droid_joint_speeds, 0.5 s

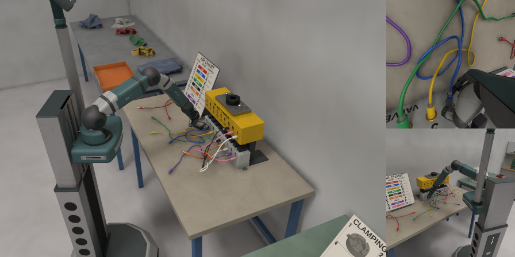R joints -41 66 79 1 -109, 601 425 872, 83 -3 -55, -40 65 -64, 3, tips 18 34 106, 18 58 108, 6 45 62. Torso joints 749. Base. Camera 516 -1315 2060, 0 83 -56, 100 0 -1

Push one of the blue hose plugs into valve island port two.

[0.00, 0.02, -0.04, 0.02, 0.00, 1.00, 0.003, 0.018, -0.011, 0.004, -0.014, -0.011, 0.000, 0.000, 0.000, 0.000, 0.000, 0.000, 0.000]
